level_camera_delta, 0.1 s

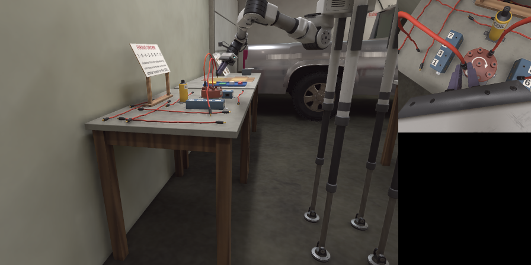R 110 121 1489, -58 77 -25, -40 0 92, 14. Base. Camera 1102, -1 31 95, 100 3 0

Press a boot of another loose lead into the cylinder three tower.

R451515515499514504486 B500500500
